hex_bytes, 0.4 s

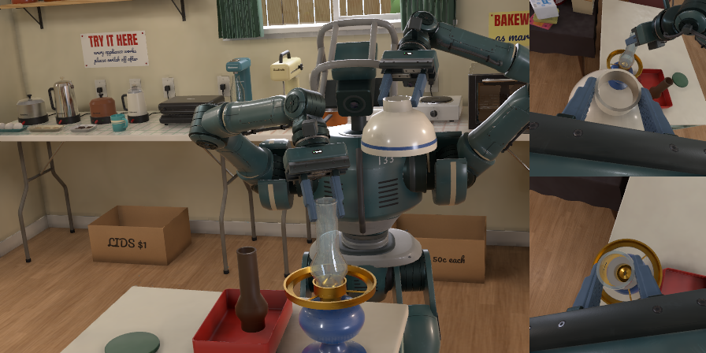R 76 434 1237, 11 82 -56, -98 0 -19, 39. L 247 286 1464, -37 58 -73, -89 0 45, 57. Base. Camera 725, -2 28 96, 100 8 0

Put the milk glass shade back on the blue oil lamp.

7FC7FF80480080080089A80080080080080080092E800800800
